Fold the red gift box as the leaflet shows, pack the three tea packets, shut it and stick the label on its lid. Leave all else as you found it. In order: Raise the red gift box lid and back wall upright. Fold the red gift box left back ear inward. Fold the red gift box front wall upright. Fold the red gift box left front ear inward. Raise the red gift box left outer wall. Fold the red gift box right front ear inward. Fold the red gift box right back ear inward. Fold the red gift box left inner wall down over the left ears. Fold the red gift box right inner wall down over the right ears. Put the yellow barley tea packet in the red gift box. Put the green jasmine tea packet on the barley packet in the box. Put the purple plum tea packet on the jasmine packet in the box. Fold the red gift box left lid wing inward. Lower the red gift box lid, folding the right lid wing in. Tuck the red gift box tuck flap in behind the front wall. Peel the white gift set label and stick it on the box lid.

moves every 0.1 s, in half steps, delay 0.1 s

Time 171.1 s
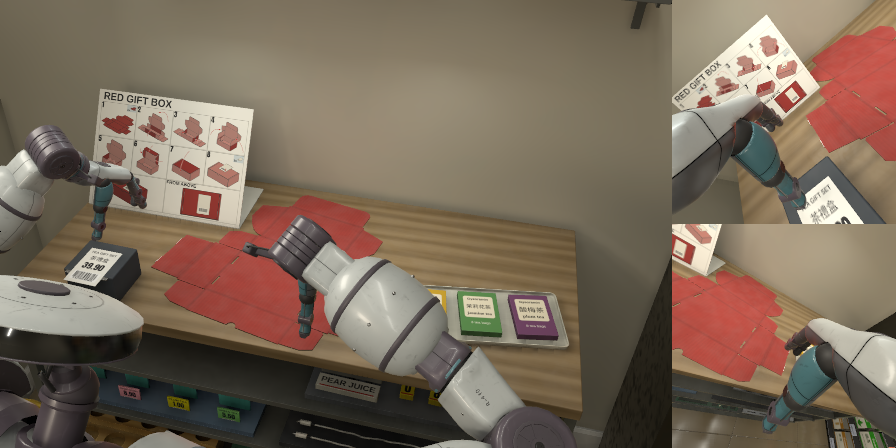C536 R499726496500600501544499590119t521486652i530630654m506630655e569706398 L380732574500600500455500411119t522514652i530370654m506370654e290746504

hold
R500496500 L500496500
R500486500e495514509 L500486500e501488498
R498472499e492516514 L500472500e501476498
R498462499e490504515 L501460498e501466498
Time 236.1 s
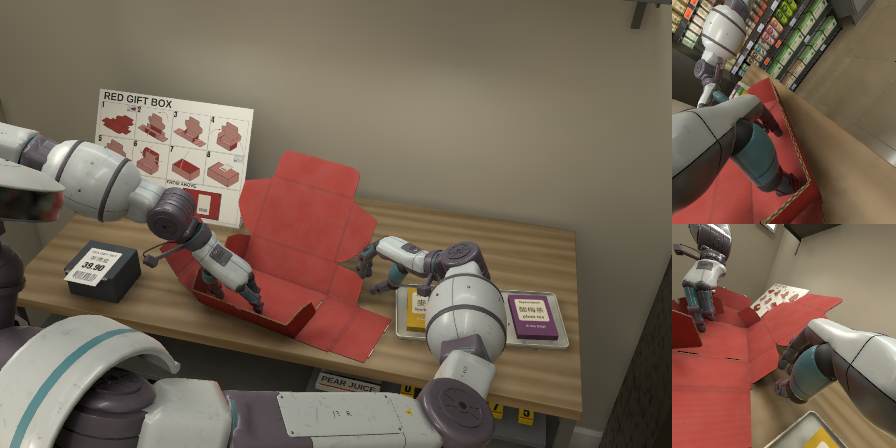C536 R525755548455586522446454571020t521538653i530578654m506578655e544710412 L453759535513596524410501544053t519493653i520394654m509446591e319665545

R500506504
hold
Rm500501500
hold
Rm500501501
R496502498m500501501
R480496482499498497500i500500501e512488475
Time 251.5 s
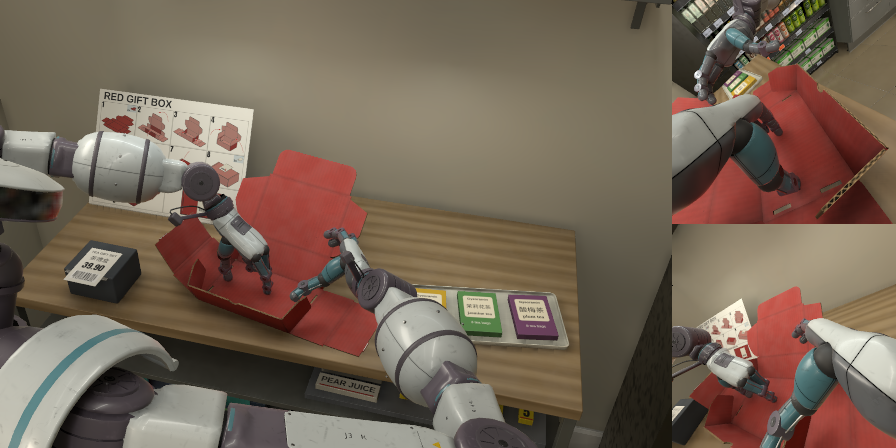C536 R491735536419548533535495594119t521460633i530656634m506657635e553696384 L456759552502600500410502543054t522493653i521392655m509446593e327676546

R491540511506512526500
R500532504505508516500t501502503i500497503m500496503 Li504498500
R504520500502506508500t501505506i500494506m500493506 Lt499492500
R505512498503502504500t500509508i500491508m500490508
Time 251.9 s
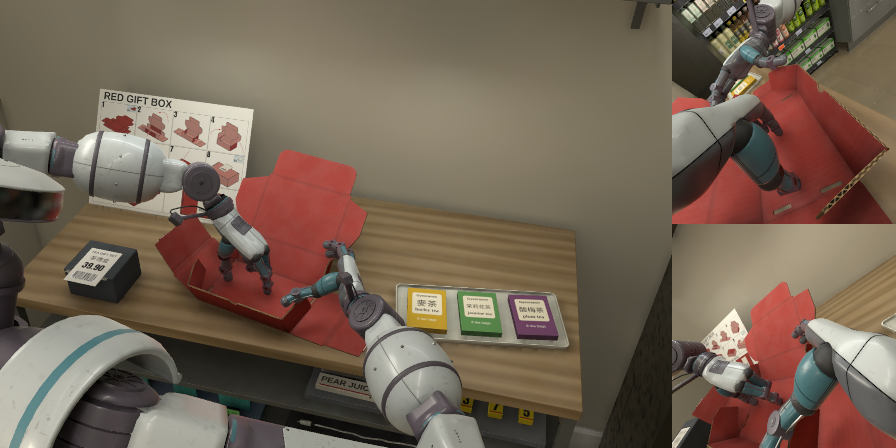C536 R488742538415531542544499590119t521462635i530655635m506655637e548711382 L456759552502600500410502543054t522494654i521392655m509446593e327675546

R505510496504500502500t500510508i500490509m500490509
R505512496504500500500t500509506i500489508m500489508
R505512496504500500500i500489508m499487509 Lt499492500
R502512496503500499500t499504502i500489507m499487508
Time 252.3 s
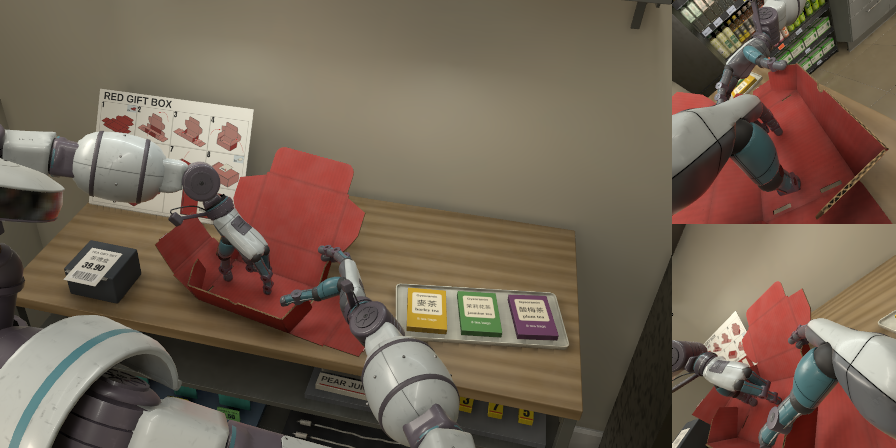C536 R489743537415530544545496589119t523472644i530644645m507646646e546716379 L456759552502600500410501543054t522493653i521391655m509446593e327675546

R501514498503500499500t497502501i500489506m498486506 Lt499491500
R500514500t497504502i500489505m497486504
R503514499502500501500t498506503i500489503m497486502
R504510500502500501500t500508505i500489501m497488501
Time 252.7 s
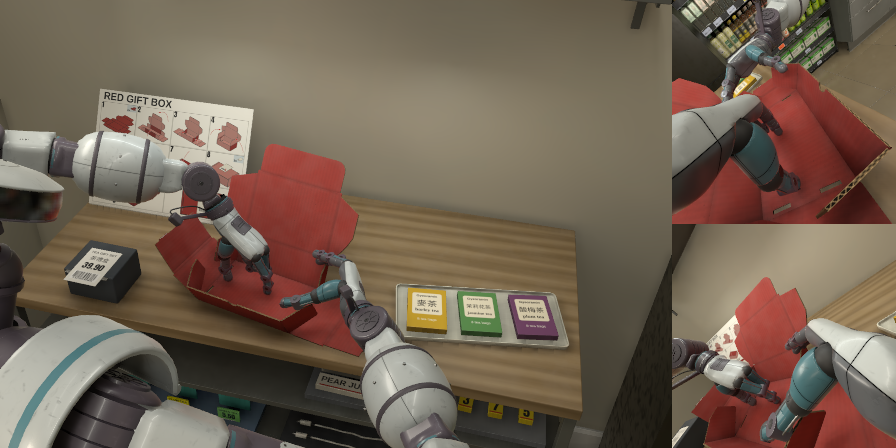C536 R489743536416530545545492589119t522478647i529629654m509631653e545720377 L456759552502600500410501543054t521493653i521391654m509446593e327675546

R503510499502500501500t500509505i500490500m497490501 Li505500501
R503510499500498500500t500510504m497490501 Lt499491500
R503510499500498500500t500511502i501495499m498489501
R504510502502500501500t500510501i500493500m498488500
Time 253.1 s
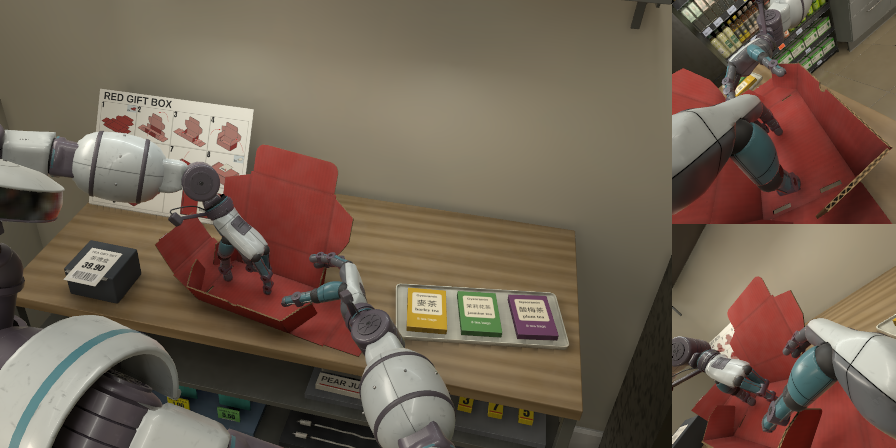C536 R490743535416530545544488589108t522489653i529616655m508620654e543723376 L456759552502600500410502543054t522493653i521391655m509446593e327675546

R501512503502500501500t500509500i500490500m498488500 Lt499490500
R501512503500500500500t500509500i500489500m498488500
R499512502500500500500t500510500i500489500m498488500
R498512504502498501500t499510500i500490500m498488500
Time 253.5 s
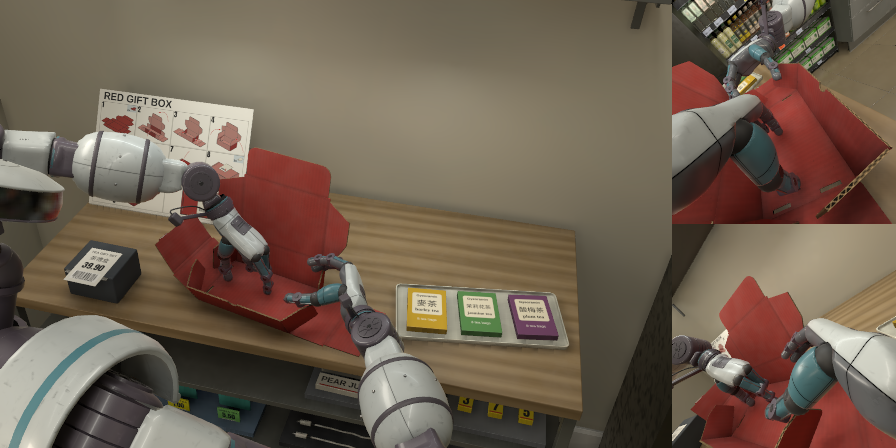C536 R490744534417529547545485588083t522502654i530603655m508608654e541726374 L456759552502600500410502543054t522493653i521391655m509446593e327675546

R498514504502498501500t499510500i500495500m498488500
R495514504500498500500t500510500i500496500m498495500 Li504501501
R495514504500498500500t500510500m498495500 Lt499489500
R495516504500498500500t500508500m499495500
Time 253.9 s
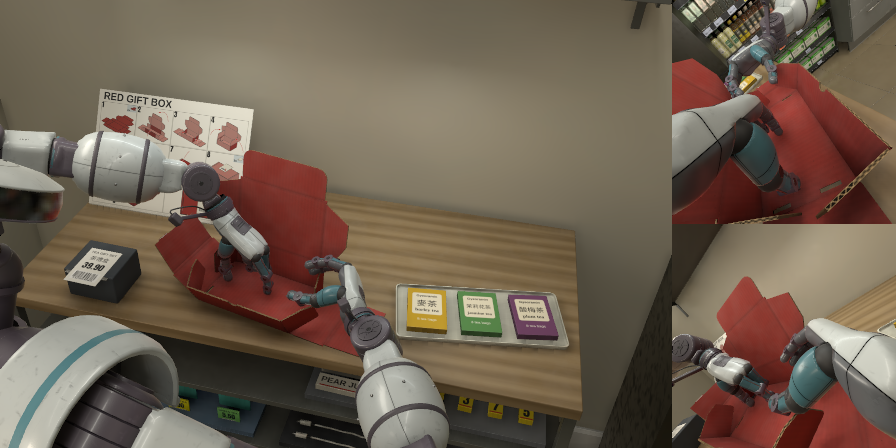C536 R489744534417529548544482588062t521515654i530595655m507600655e539730374 L456759552502600500410502543054t522493653i521391655m509446593e327675546

R495516504502498501500t500503500
R497516505t500503500m498494500
R494518506499498502500t500510499i500493499m498496499
R496518507500498500500t501522496i500485497m498491498
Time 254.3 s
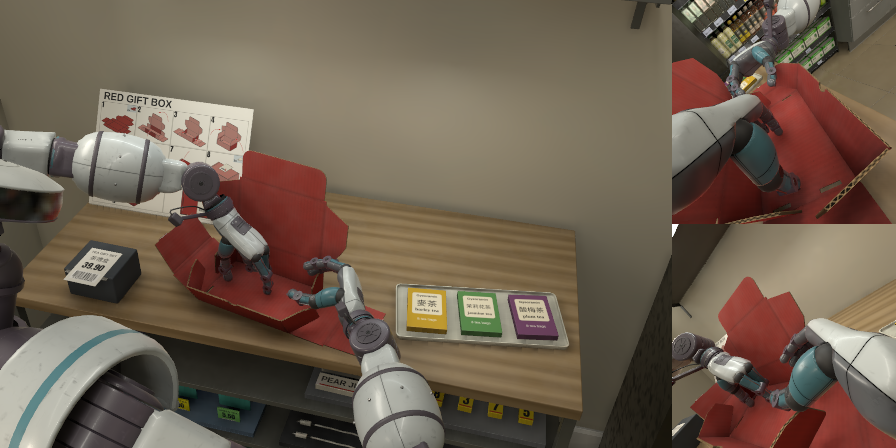C536 R489745534418528549544479587055t522521654i530594655m507598655e536734373 L456759552502600500410502543054t522493653i521391655m509446593e327675546

R494520506502496501500t501525494i500484496m499489497
R493522508t500511497i500495499m499490498 Lt498488500
R492524507501498503500t499495501i500505501m499495499
R492524507501498503500t498487503i500509502m498498500 Lt499488500
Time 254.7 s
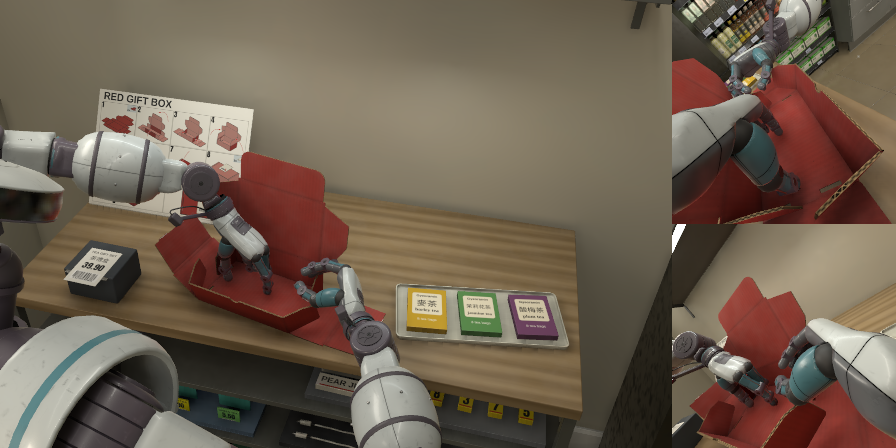C536 R489745534418528550544476587022t524544649i530580652m508593653e534737373 L456759552502600500410502543054t521493653i521392655m509446593e327675546

Rt498486503i500508502m498499501 Li504501500
Rt498489502i500506501m498499501
Rt499492501
Rt499495501i500503501m498498500
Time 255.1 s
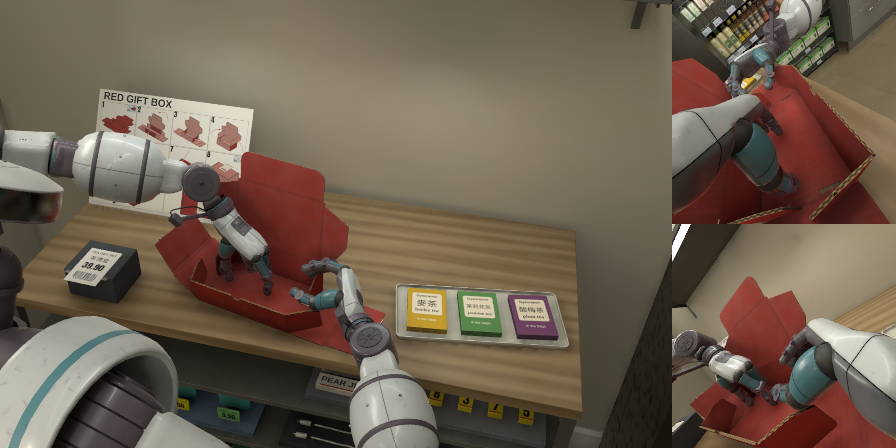C536 R488746534418527550544474586043t522529653i530590654m508596655e532739373 L456759551502600501410501543053t520492653i522391654m509446593e328675546

Ri500502500 Lt501489500i504502501
Rt500498500
Li503502502
Rt500498500
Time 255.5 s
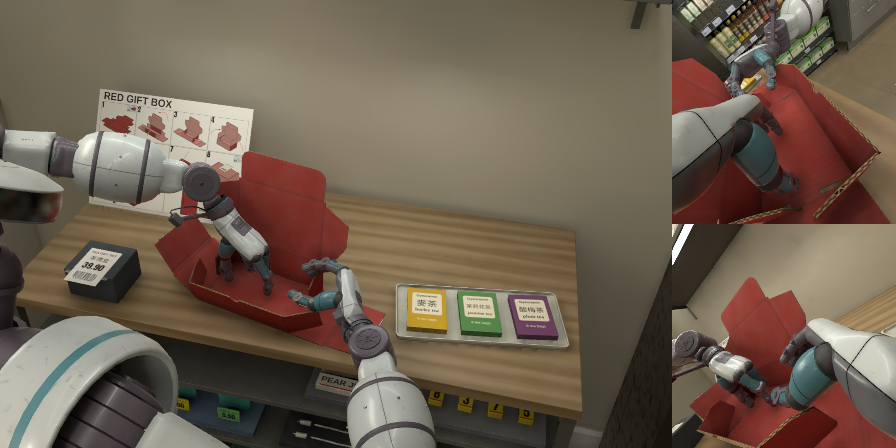C536 R488746534418527551544473586049t522525653i530592654m508597655e531741372 L456759551502600501410501543053t520492653i522391654m509446593e328675546

Ri500501500 Lt501489501
R495516509488496505500 Lt502490501i503502501
R494512511475496512500
R496508511464496515500t500499500 Lt502491500
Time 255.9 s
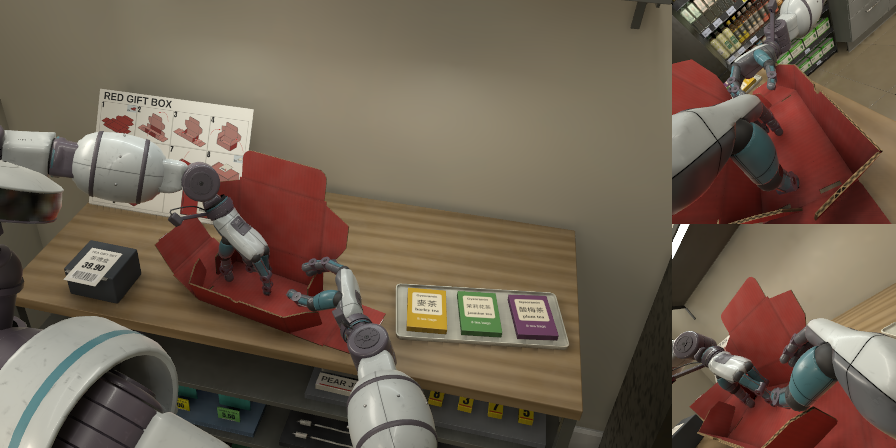C536 R488745535418527550545477586051t522524653i530593654m509598655e532740373 L456759551502600500410502543052t520491654i522392655m509446593e327676546

R500508512462496515500e570382534
R505510512461496517500t500496500i500503500m497498499e556392535
R506510510459496516500t500493500i500507500m496503499e545400539 Lt503492500
R507512508459496516500t500490500i500510501m494508500e537408536
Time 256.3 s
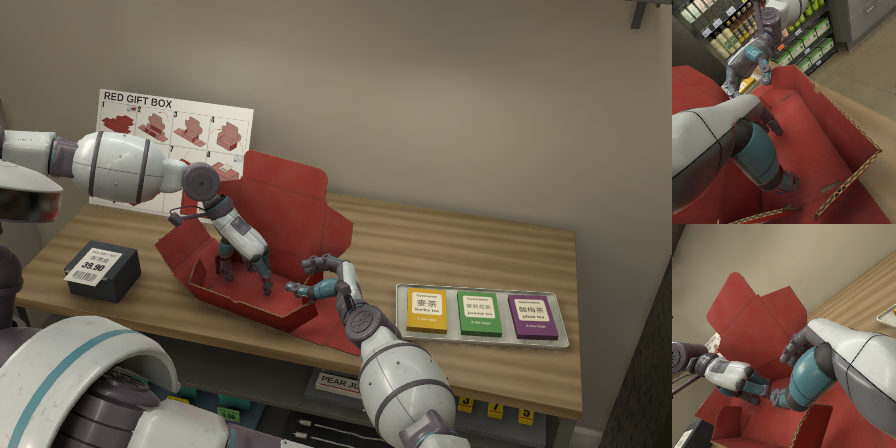C536 R487743536415528545546497589052t521522653i530594654m510596654e546718378 L456759551502600500410502543052t520491653i522392655m509446593e328676546

R505514507461496517500t500489500i500511500m496513500
R504516505464498516500t500489500i500510500m495517500 Li502502500
R504518502467498514500t500489500i500510500m494521500 Lt503493500
R504520500475498512500t500489500i500511500m492523499
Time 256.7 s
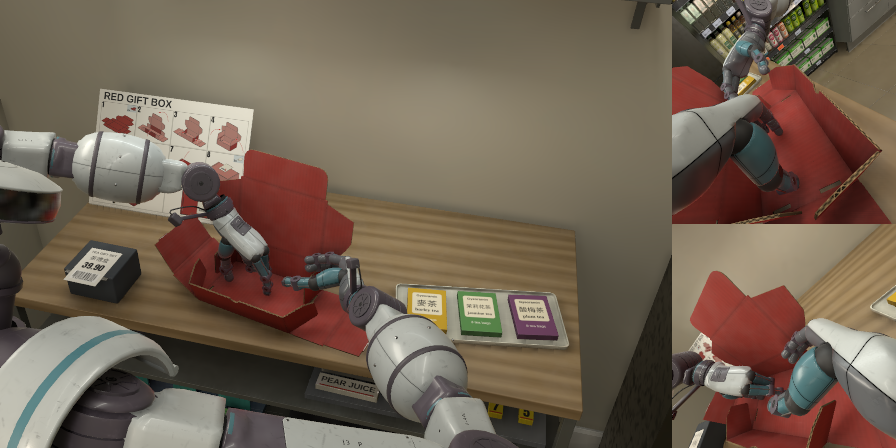C536 R488739536412528538544522587079t521508653i530608655m512606654e552702384 L456759551502600501410501544052t520491653i521391655m509446593e328676546

R502526496484498507500t500489500i500511500m490525498 Lt504493500
R500528496t500489500i500510500m488526497
R499530493491500504500t500489499m486526496 Li503503501
R499530493491500504500t500490498i499507499m484523495 Lt505494501
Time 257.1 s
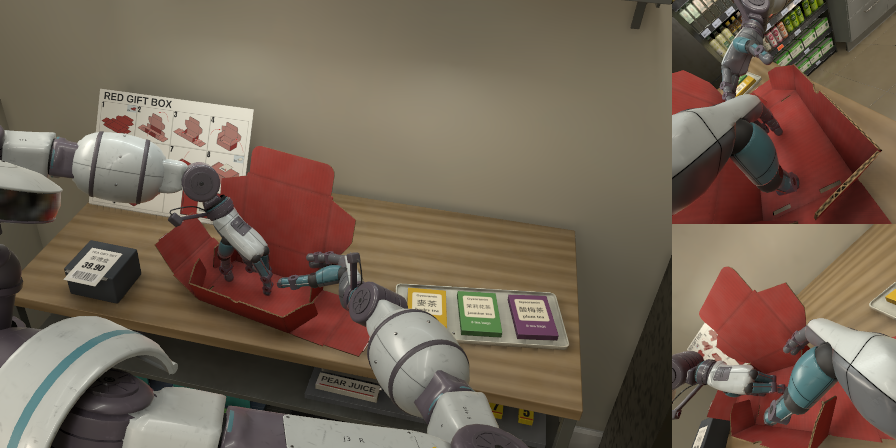C536 R487738535411528536543524587109t521495653i530622655m513626653e552699384 L456759551502600501410501544052t520491653i521391654m509446593e328676546

R499528493490500506500t500490496i500511496m482517494
R499526493489500508500t500490495i500512494m480512493
R498526492489500508500t500488494i500511494m480507493
R496526491489500508500t500493496m479501496 L496544498
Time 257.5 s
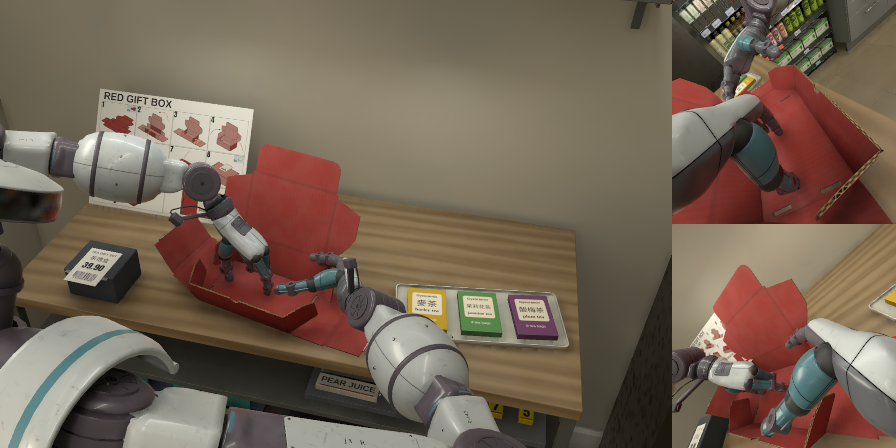C536 R486739533412529537544520587119t521482650i530633651m512654645e553699382 L456759551502600500410502544052t521492653i522392655m509446593e328676546

R499526490489500508500i500504498m479494499
R501526489491502509500m479490501
R500526488491502509500m480488503 Lt504495501
R500508496494502506500m501490505 Lt504495501
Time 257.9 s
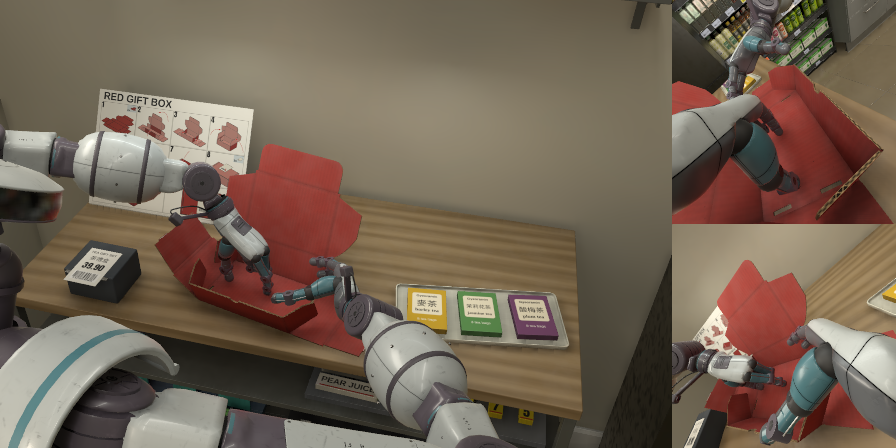C536 R485742530412529537544520588119t521475646i530641647m491650642e552700380 L456759551502600500410501544052t521492653i522392655m509446593e328676546

R497504496497500501500t502500500m511493505 Li502502500
R493506496500500500500t501500500m512496504 Lt504494500
R493508496502500501500m509498502
R496510495505500498500t499500500m506499501 Li501502501
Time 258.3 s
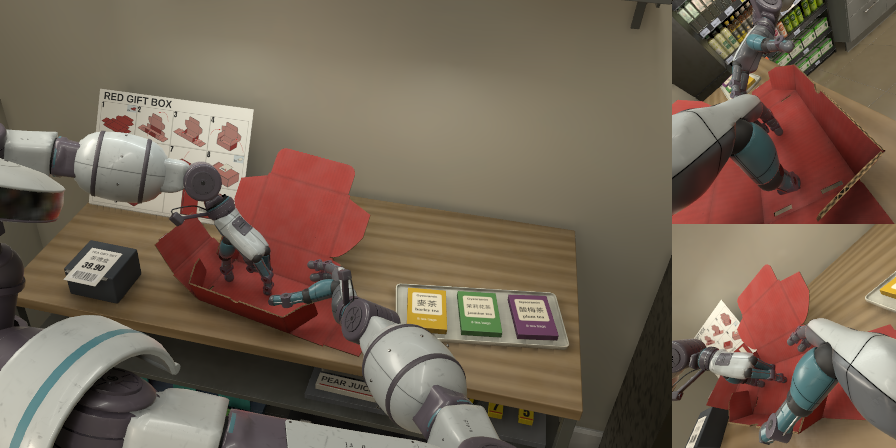C536 R483741528412529538544520588119t523475646i530641647m501642648e553699379 L456759551501600500410501544053t522492653i522392654m509446593e328675547

R492516493513500493500 Li501502501
R489522491522500489500m502500500e487542479
R491522495524500490500e478564474
R495522497521500491500 Li501502501
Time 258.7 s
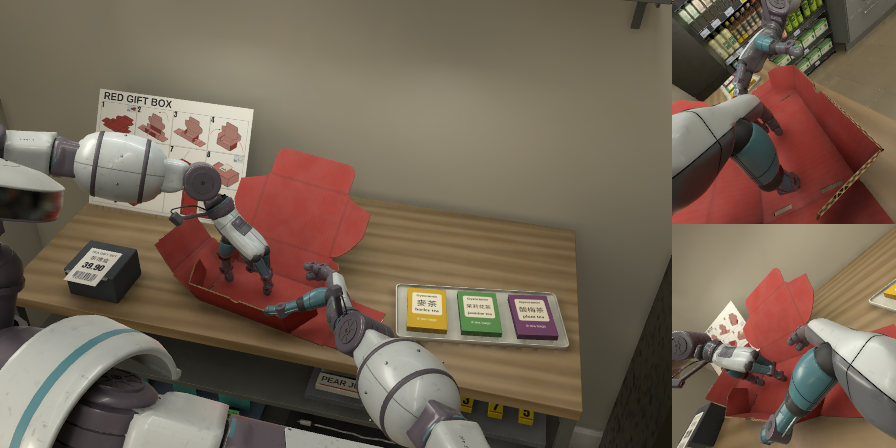C536 R481744526414530541544507589119t522475646i530641647m506641648e551703376 L456759551502600500410501544052t522492653i522392654m509446593e328676546

R497520501518500492500
R497520501520500493500e455596470
R499520502521500491500 Lt504495500
R504522502518500492500t500502501i500497502m500497502
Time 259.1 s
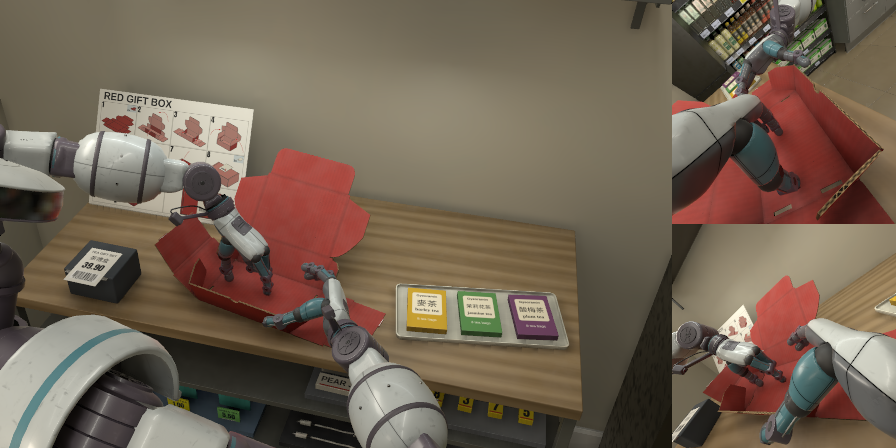C536 R481748526416530545544490589119t522475646i530641647m506641648e544720370 L456759551502600500410502545052t521492653i522392655m509446593e328676546

R508514507511502497500t500506503i500493504m500493504
R510506508504502500500t500509505i500491505m500490505
R510500510502500501500t500510505i500490505m500489504 Lt504495501i501501501
R509504509502500501500t500509504i500490504m500489502
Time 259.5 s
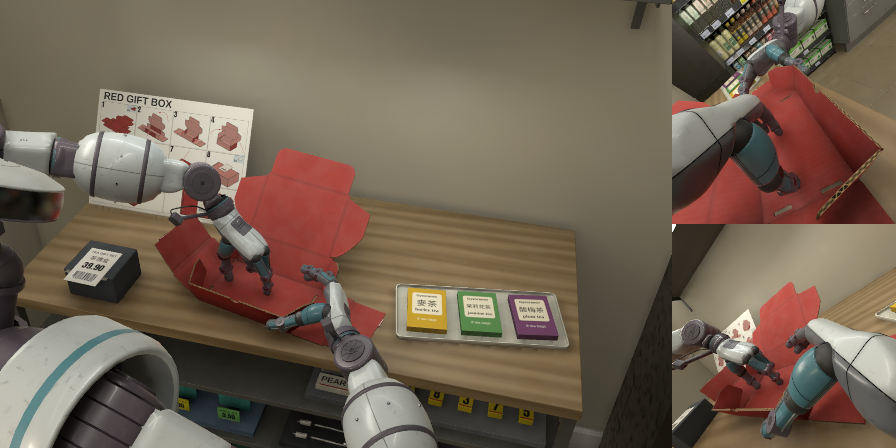C536 R482749526417529548544482588119t521481649i530635651m506635652e537733366 L456759551502600500411502545053t521492653i521392655m509446593e328676546

R510502510t500499499i500501500m500501500
R510504510500500500500t500500499i500501499m500503499
R509504512501500498500t500505501i500498500m500502500 Li501500500
R507504513t500516505i500489504m500493502
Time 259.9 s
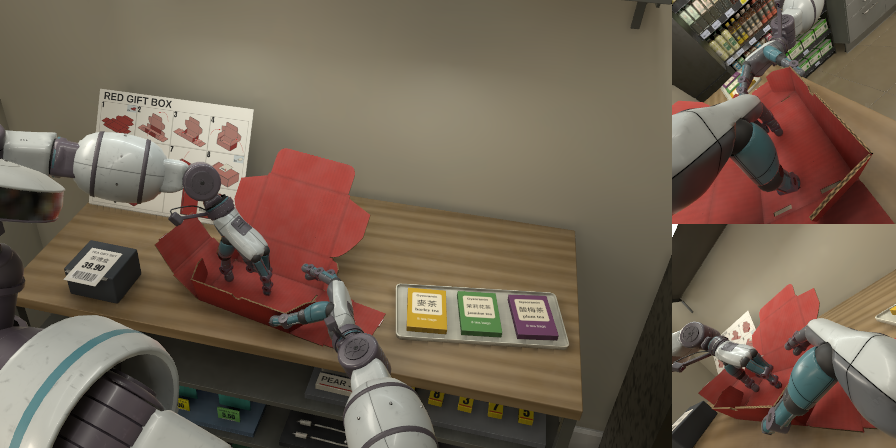C536 R484749528417529548544481588119t522485650i530629653m506630653e535735367 L456759551502600500411502545052t521492653i521393655m509446593e328676546

R506504510502500501500
R506504510502500501500i500493502m500495501
Rt501511503i500493501m500494500
R502504508
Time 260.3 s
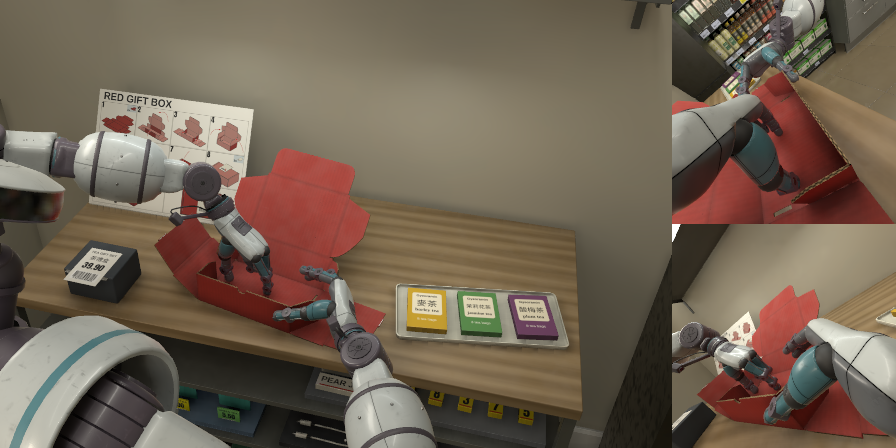C536 R484749528417529548544480588105t521496654i530619656m506623655e534737368 L456759551502600500411502545053t521492653i521393655m509446593e328676546

Rt500507501i500499499m500498499 Li502499500
Rt500502501i500505499m500502500
hold
hold
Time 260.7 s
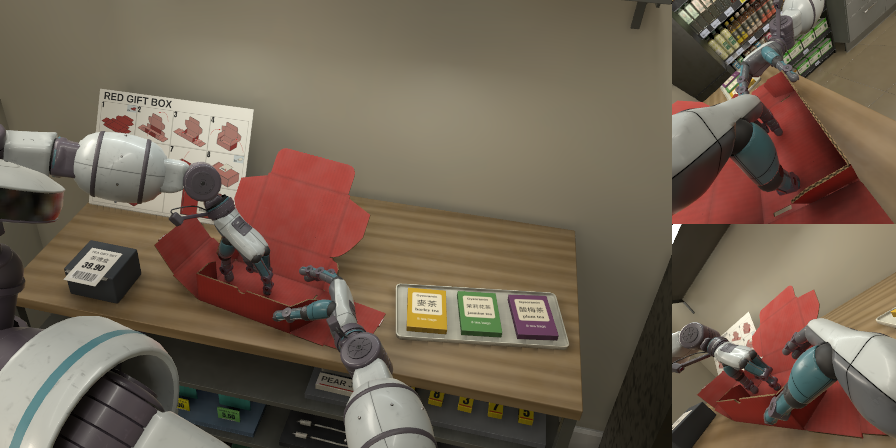C536 R485748528417529548544479588104t521495654i530618656m506621655e534737368 L456759551502600500410501544053t521492653i521392654m509446593e328676546

R505480507496500495500 Lt504496501
R509456505490502492500e561402513
R516444504487502491500t501503501i500499500e568380513
R538448501483502486500e558386507 Lt504496500
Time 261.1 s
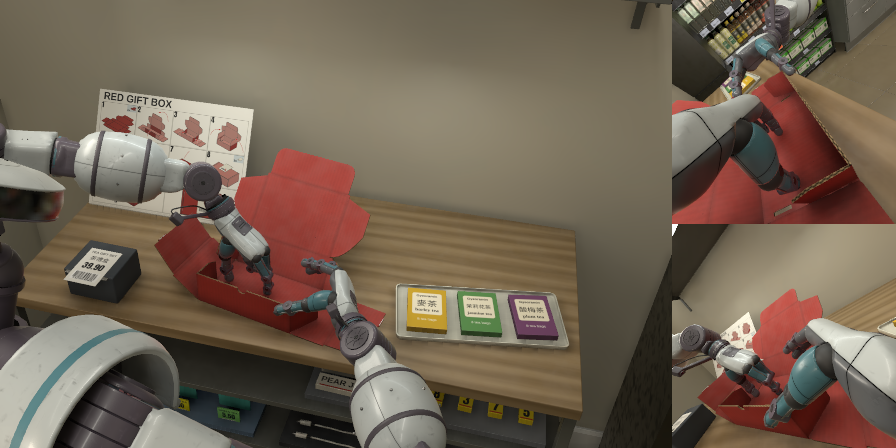C536 R485742529418533547543481588106t520494654i530620656m506621655e540728369 L456759551501600500410501544052t521492654i521392654m509446593e328675546

R563454498479504479500t501503501i500499500m500499500e545400497
R578472495478506474500t500503501i500499500 Lt504497500
R580498492478504470500t500494498i500504498m500501499 Li502500501
R572528490480504471500t500496499i500505499
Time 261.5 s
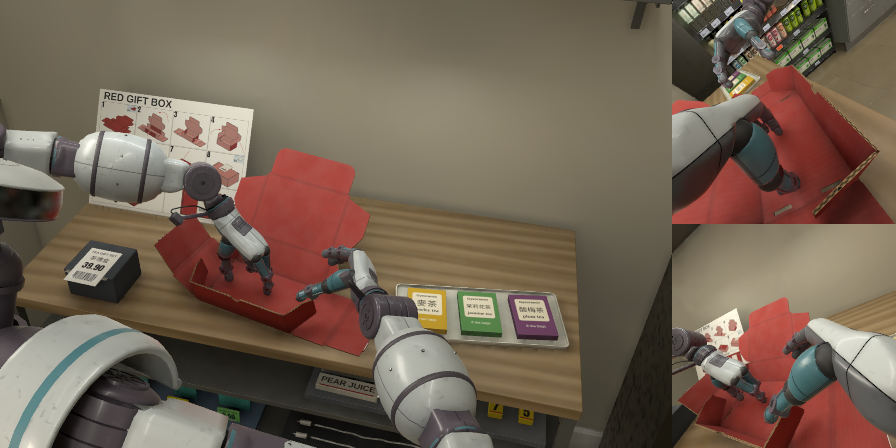C536 R496734528425549544544487589102t521497655i530618656m506621655e550707369 L456759551501600500410501544052t521492653i521392654m509446593e328675546

R559552492481504473500t500501500i500501500m500499500
R534570501484502480500t500497499i500501500m500501500 Li501500501
R508578511489500487500t500498499i500501500m500501500
R480566519t500502500i500498500m500499500 Li501499501
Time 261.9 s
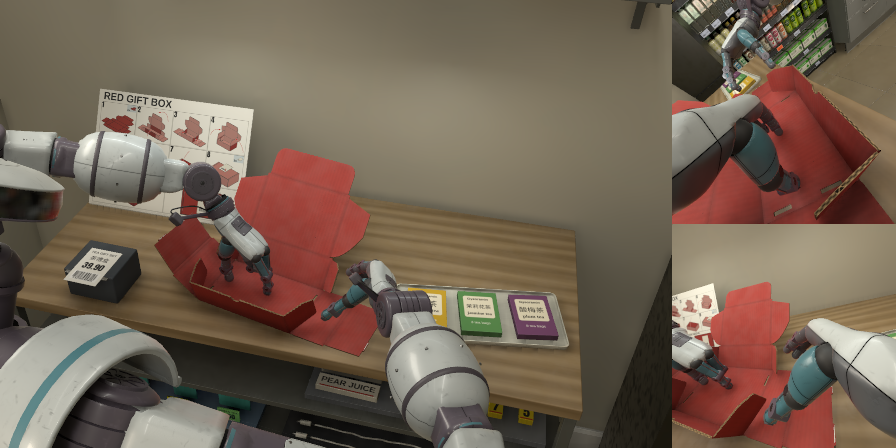C536 R509746525438569537544491590108t521494654i530622655m506622655e551703368 L456759551502600500410502544053t521492653i521392655m509446593e328676546

R467540523t500500499i500500499m500501500
R460520523t500503500i500499500m500499500e493524526
R460510523t500499500i500502500m500501500e493520526
R461506524t500499500e491524525 Lt503497501
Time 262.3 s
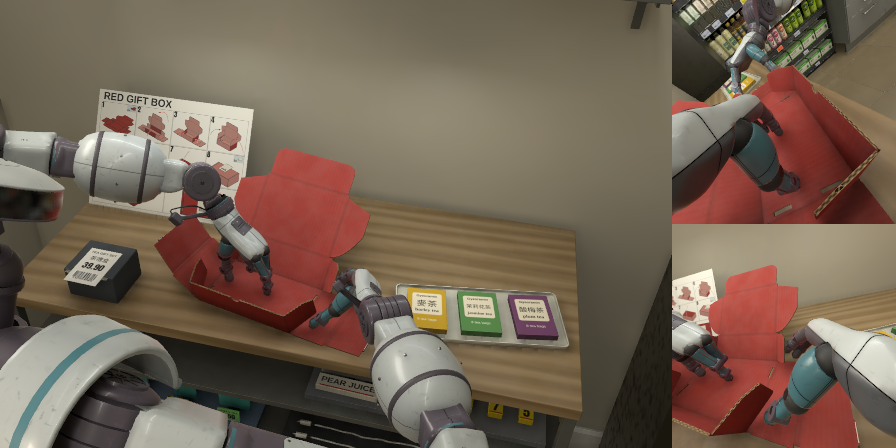C536 R501753529439570536543491590106t522495653i530622655m506622655e549710373 L456759551502600500410502545052t521492653i521392655m509446593e328676546

R462506523e490526522
R461506524e490526526
R461504524i500499500e490524526
R459504525e487524527
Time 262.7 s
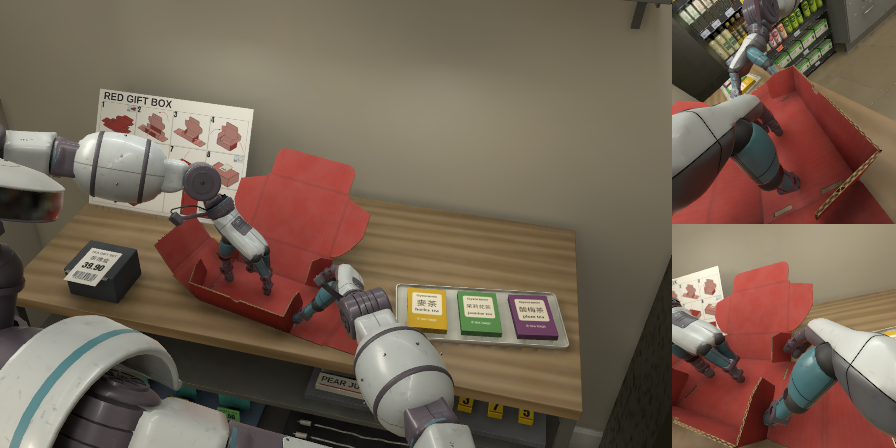C536 R493754533439570536543491590108t521494653i530623655m506622655e547715379 L456759551502600500410502544052t521492654i521393655m509446593e328676546

R460504526e487526527 Lt504497500i502497500
R461504524e487526527
R465506522i500500499e486524525
R478504515500502500500e490516515 Lt504498500i501498500
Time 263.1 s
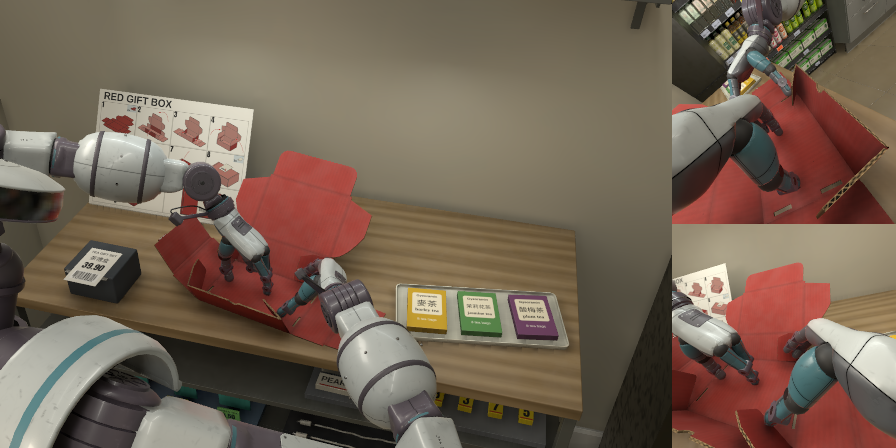C536 R484754538439570536543491590107t521494653i530622655m506622655e544720385 L456759551502600500410502544052t521492653i521392655m509446593e328676546

Rt501499500i500501500 Li501498500
Rt501499500
hold
hold
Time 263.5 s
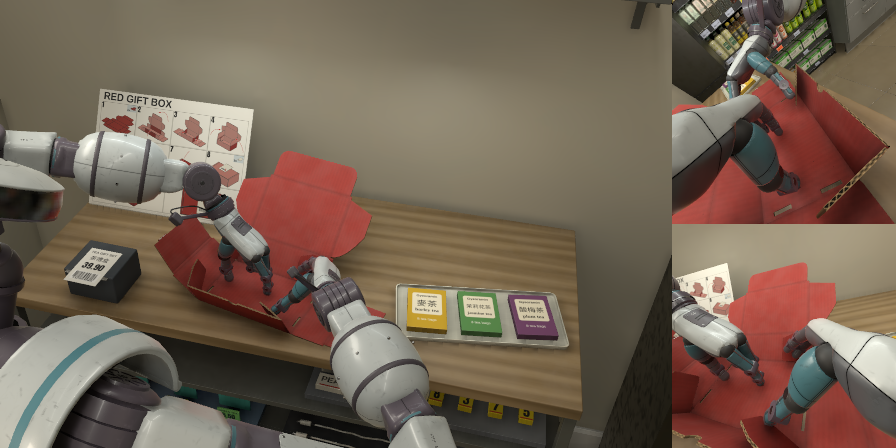C536 R482754539439570537544491589108t521494653i530623655m506622655e543722387 L456759551502600500410502545053t521492653i521392655m509446593e328676546

Rm499501500
hold
R504506505
hold
Lt503499501
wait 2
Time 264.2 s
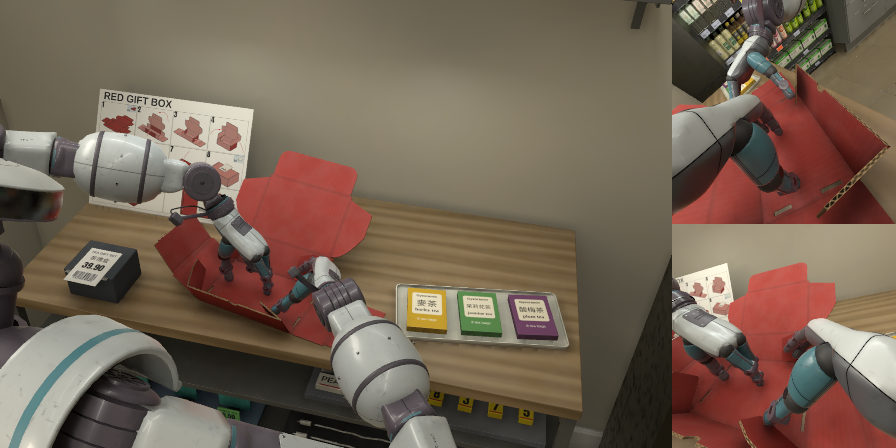C536 R482754539439570537544491589108t522494653i530623655m506622655e543722387 L456759551502600500410502545053t521492653i521392654m509446593e328676546

R534506489
R564506476499498502500t500497500i500502500m500504500 Li501497500
R576504469498496508500t500493499i500505500m500508500
R571504471499494513500t500490497i500508498m500509499
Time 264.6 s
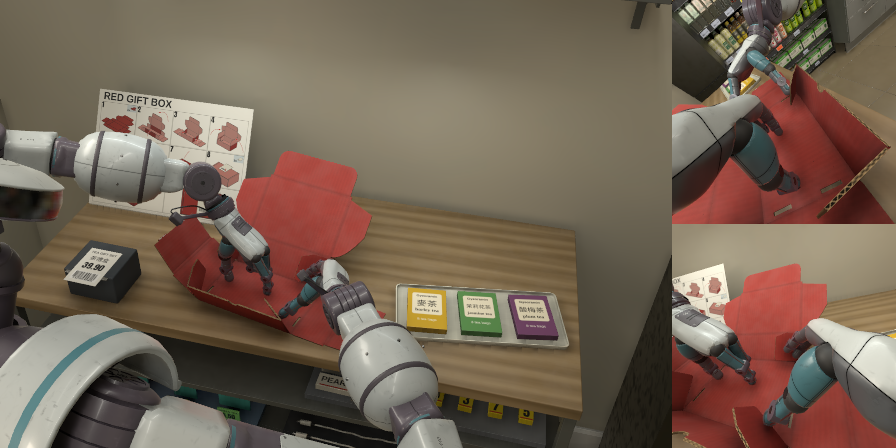C536 R486754537439571537544491589108t522494653i530623655m505622655e545718382 L456759551502600500410501544052t521492653i521392654m509446593e328675546

R560500483497490519500t500490496i500509496m500509497e515464476
R547500494495488522500t500491495i500510495m500509495e502494492
R540498502495488522500t497491494i500511494m500510494e490524501
R536498509489484524500t499489493i500511493m500510493e483542518
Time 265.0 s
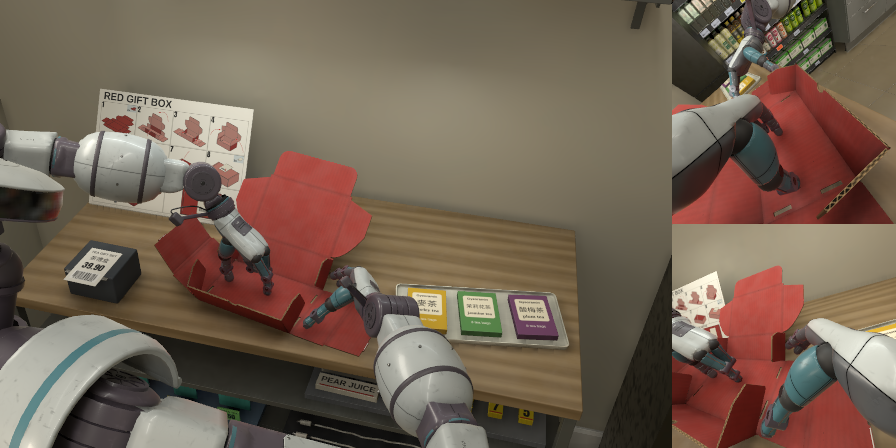C536 R501753530429563531538498592119t522481649i530634651m505635652e548711377 L456759551501600500410501544053t521492653i521392654m509446593e328675546

R537494516485482528500t505489494i500511492m500511492e482538540
R532494525482480529500t503489495i500511492m500511492 Li502497501
R529494530481480526500t503490492i500511490m501511491 Lt504499500
R525496534478480524500t498490490i500511490m501511491
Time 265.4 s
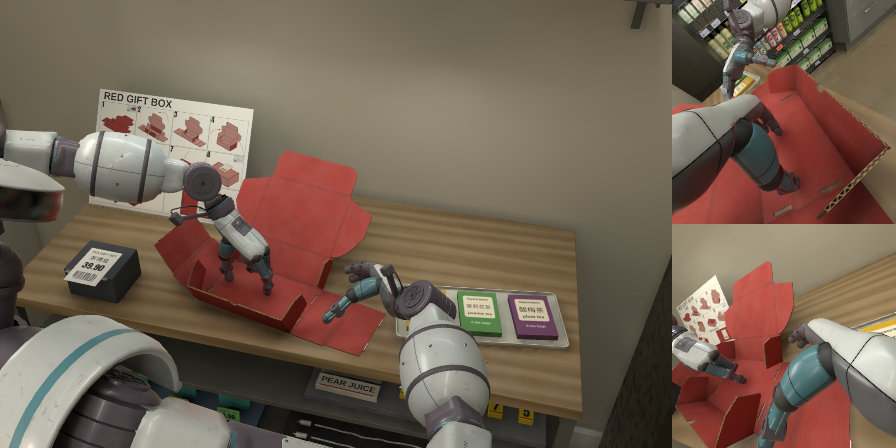C536 R508751532415550516525513596119t524467642i530648642m505649642e545719384 L456759551502600500410501544053t521492653i521392654m509446593e328675546

R520496538474482522500t499492492i500508492m500508492
R508496543475482520500t497494494 Lt504500501
R495498545477484517500t500498495
R471498541483490514500t498500497
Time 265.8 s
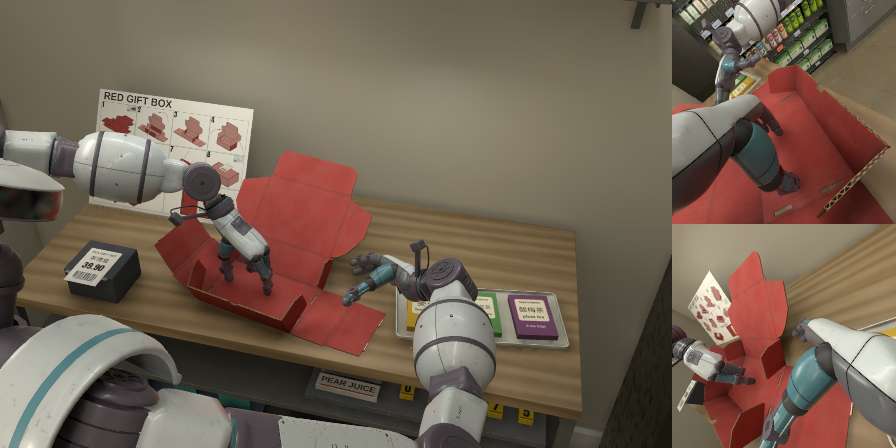C536 R511748538406535496508533594119t523456633i530659631m506660632e541720403 L456759551502600500410502544053t521492653i522392655m509446593e328676546

R450500529491496509500t499500499 Li501496500
R451502514496502503500e499504502
R466502504499504502500e505500487
R487504499 Lt503500500
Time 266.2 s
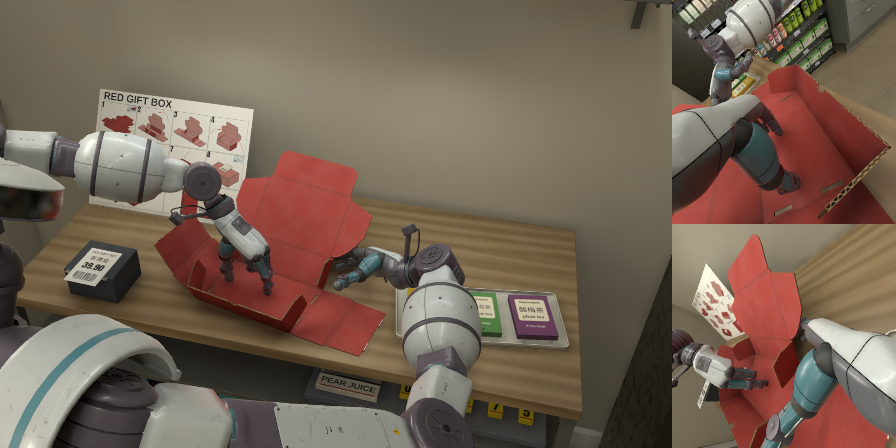C536 R501747544404527489501541591119t521456630i530659631m506660631e538721412 L456759551502600500410501544052t522492654i522392655m509446593e328675546

R496506503 Li501496500
hold
hold
R490512485513506498500
